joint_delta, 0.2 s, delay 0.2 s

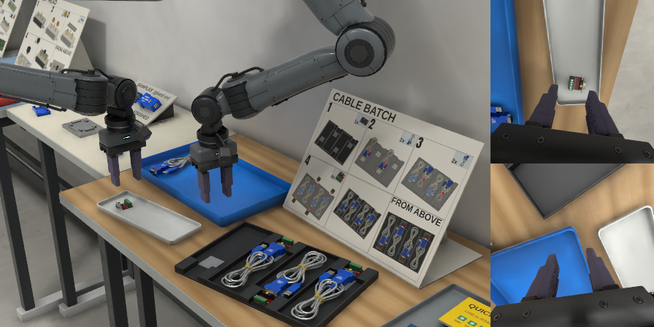R joints -10 47 -74 117 -5 -69 43, 67 -154 921, 0 0 -100, -66 75 -1, 44. L joints -19 25 -68 111 45 -78 71, 95 69 933, -1 0 -100, -72 70 1, 44. Torso joints 694. Base. Camera -1304 -529 1645, 89 20 -42, 20 -98 -3

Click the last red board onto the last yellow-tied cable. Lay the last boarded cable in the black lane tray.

R526285760383013437321500 L424431582482618551671500
